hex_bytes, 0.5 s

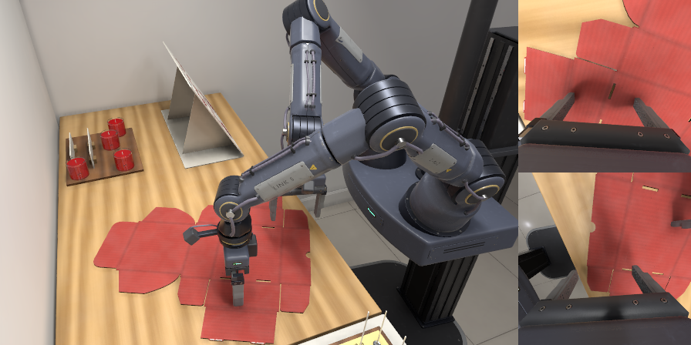R 91 660 766, -4 100 0, -99 -4 -16, 100. L -48 711 607, -1 100 0, -14 0 99, 110. Base. Camera 726, 0 58 82, 100 0 0

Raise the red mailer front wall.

84080D8638008088561747CD7F77E08018017D9000800800800
